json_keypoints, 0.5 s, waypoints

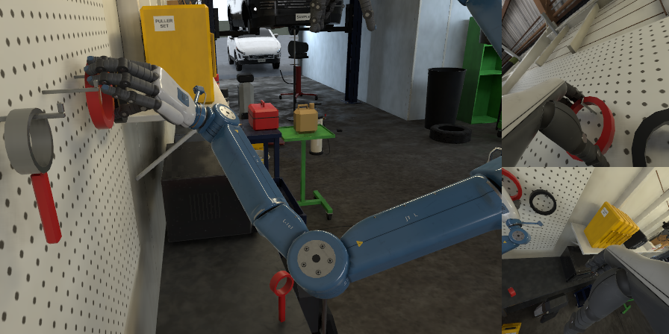R 600 59 834, 0 0 -100, 100 0 0, 136, tips 21 -15 175, 30 148 177, 6 149 178, -18 150 173, -40 147 146. L 904 608 718, 72 70 -1, 44 -46 -77, 136, tips 21 16 175, 29 -149 177, 6 -149 178, -18 -144 173, -40 -142 149. Camera 135 1117 851, 56 -75 -35, -81 -59 -3
{"right": {"points": [600.2, 59.4, 954.5, 522.0, 59.4, 834.5, 678.3, 59.3, 834.4], "thumb": [21.2, -15.5, 175.3], "index": [29.9, 148.5, 177.0], "middle": [5.6, 149.2, 177.9], "ring": [-17.8, 149.7, 172.7], "little": [-39.9, 147.0, 145.9]}, "left": {"points": [818.1, 524.2, 718.4, 938.9, 571.7, 657.9, 869.4, 644.0, 777.7], "thumb": [21.1, 15.6, 175.2], "index": [29.4, -149.4, 176.5], "middle": [5.7, -148.7, 177.9], "ring": [-18.2, -143.6, 172.8], "little": [-39.5, -141.6, 148.8]}}

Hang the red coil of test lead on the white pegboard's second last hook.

{"right": {"points": [600.5, 59.4, 954.4, 522.3, 59.4, 834.4, 678.6, 59.4, 834.3]}, "left": {"points": [818.0, 524.9, 706.0, 937.1, 574.1, 648.4, 870.9, 643.0, 762.5], "thumb": [20.5, -14.4, 180.3], "index": [27.5, -132.5, 180.5], "middle": [6.7, -138.8, 178.9], "ring": [-17.1, -138.6, 173.8], "little": [-39.5, -142.6, 147.8]}}
